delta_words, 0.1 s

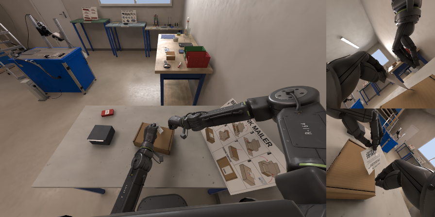R 51 566 358, -10 99 9, -76 -14 64, 0, tips 12 36 104, 18 44 106, 4 41 105, -10 42 102, -23 44 92. L -38 529 335, 17 58 80, -13 82 -56, 0, tips 11 -37 103, 17 -42 105, 4 -44 105, -11 -41 102, -23 -41 92. Base. Camera 701, 0 74 68, 100 0 0

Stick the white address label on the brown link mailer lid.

R right 0t500504498i500497499m500499500r500500500l500501500 L right 0 tipaway 0t504492497i500507497m500504498r500501500l500500500 B500500500
